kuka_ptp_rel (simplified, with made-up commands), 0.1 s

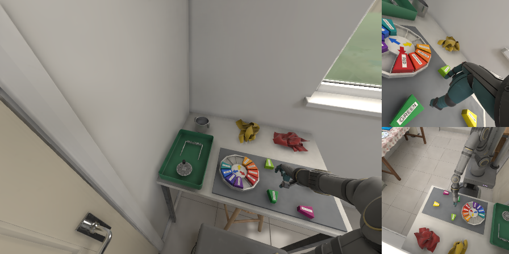R joints 57 17 31 128 60 18 -93, 441 -106 83, 0 5 -100, 99 17 1, 39, tips 13 4 105, 12 75 106, 5 37 62. Torso joints 507. Base. Camera 18 182 704, 70 21 -69, 29 -96 0

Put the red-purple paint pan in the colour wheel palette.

PTP_REL {A1 0.37, A2 3.27, A3 -1.89, A4 -4.78, A5 -5.33, A6 7.43, A7 -0.75}
GRIP(39.7)
